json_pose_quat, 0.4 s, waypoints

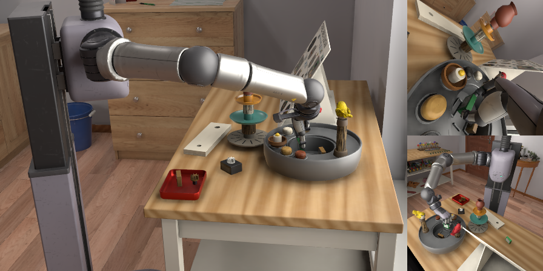R 568 -199 66, 11 3 -99, 10 99 4, 19, tips 12 17 105, 12 61 105, 5 38 53, -9 36 47. Base. Camera 111 -1516 672, 13 91 -39, 99 -16 -5
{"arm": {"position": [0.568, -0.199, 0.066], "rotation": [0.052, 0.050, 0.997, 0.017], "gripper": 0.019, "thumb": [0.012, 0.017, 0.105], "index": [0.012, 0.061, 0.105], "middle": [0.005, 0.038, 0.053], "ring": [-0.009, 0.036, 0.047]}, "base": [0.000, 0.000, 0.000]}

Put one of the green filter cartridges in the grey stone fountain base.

{"arm": {"position": [0.568, -0.197, 0.056], "rotation": [0.053, 0.045, 0.997, 0.018], "gripper": 0.005, "thumb": [0.013, 0.031, 0.102], "index": [0.014, 0.047, 0.102], "middle": [0.005, 0.037, 0.054]}}
